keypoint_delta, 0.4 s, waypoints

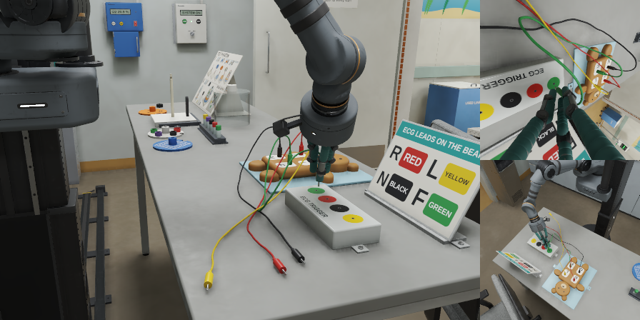R 171 290 858, 7 82 58, -81 -29 51, 15. Base. Camera 1232, 0 30 95, 100 0 0

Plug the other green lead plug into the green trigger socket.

R496507500490494510514503494 B500500500
